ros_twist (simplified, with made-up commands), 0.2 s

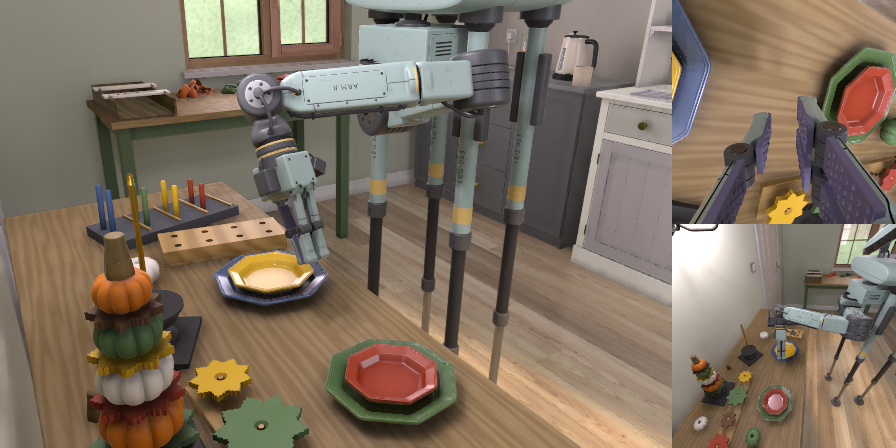R 665 254 126, 2 47 -88, -10 88 47, 19. Base. Camera 1159 877 499, -61 -69 -38, -75 66 0

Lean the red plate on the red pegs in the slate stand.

twist: {linear: {x: 0.042, y: 0.221, z: -0.040}, angular: {x: 0.21, y: 0.12, z: -0.25}}
gripper: {position: 0.019}
cmd_vel: {linear: {x: 0.000, y: 0.000}, angular: {z: 0.00}}
